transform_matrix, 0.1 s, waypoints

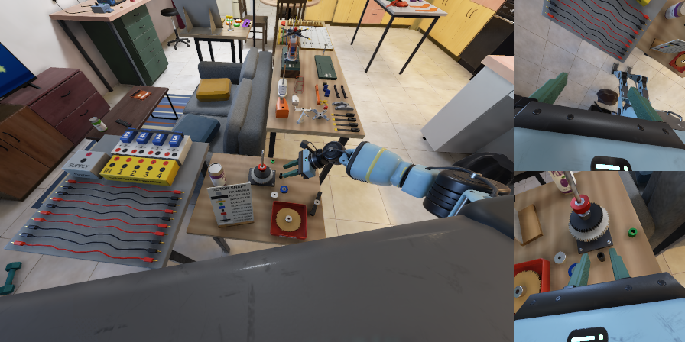R 563 -203 55, 23 70 -67, 95 -31 0, 36. L 309 430 510, 0 0 -100, 0 -100 0, 110. Base. Head -9 55. Camera 170 -12 652, 57 -9 -82, -16 -99 0
right matrix: 0.215 0.949 0.229 0.563 0.638 -0.314 0.703 -0.203 0.739 -0.005 -0.673 0.055; gripper: 0.036
left matrix: 1.000 0.001 -0.003 0.309 0.001 -1.000 0.002 0.430 -0.003 -0.002 -1.000 0.510; gripper: 0.110
base: 0.000 0.000 0.000
head: -0.164 0.961

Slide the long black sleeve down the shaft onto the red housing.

right matrix: 0.216 0.949 0.229 0.564 0.638 -0.315 0.703 -0.193 0.739 -0.006 -0.673 0.035
left matrix: 1.000 0.000 0.000 0.309 0.000 -1.000 0.001 0.430 0.000 -0.001 -1.000 0.509
head: -0.161 0.960
